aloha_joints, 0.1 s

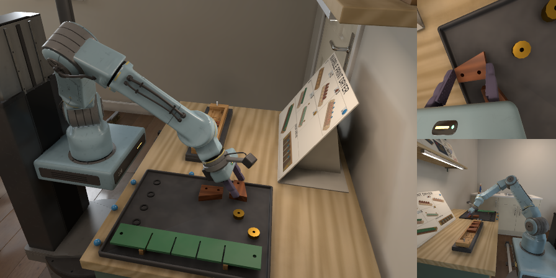R joints 61 43 50 103 -63 27 -162, 610 -245 32, 52 -5 -85, -10 -100 -1, 58. Torso joints 354. Base. Camera 655 -872 575, -16 84 -53, 98 20 2
[1.065, 0.757, 0.874, 1.793, -1.107, 0.476, -2.819, 0.80, 0.354, 0.000, 0.000, 0.000]

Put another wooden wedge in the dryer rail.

[1.070, 0.755, 0.882, 1.791, -1.103, 0.483, -2.827, 0.67, 0.354, 0.000, 0.000, 0.000]
